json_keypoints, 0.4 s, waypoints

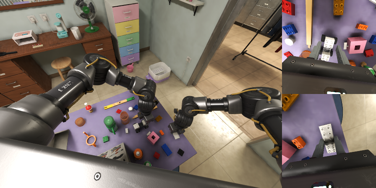R 403 -170 13, 0 0 -100, 46 -89 0, 31. L 420 34 79, 0 0 -100, -81 -58 0, 46. Base. Camera 124 12 750, 60 10 -80, 16 -99 0
{"right": {"points": [402.7, -170.0, 132.9, 391.0, -147.5, 12.8, 414.5, -193.0, 12.9]}, "left": {"points": [420.2, 34.3, 199.3, 393.4, 14.9, 79.4, 447.0, 53.3, 79.3]}, "base": [0.0, 0.0, 0.000]}

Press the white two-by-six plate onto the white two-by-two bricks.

{"right": {"points": [402.6, -169.2, 160.1, 398.5, -160.1, 40.1, 406.5, -178.8, 40.1]}, "left": {"points": [442.2, 43.0, 209.3, 414.5, 24.7, 89.4, 469.7, 60.8, 89.3]}, "base": [0.0, 0.0, -0.001]}
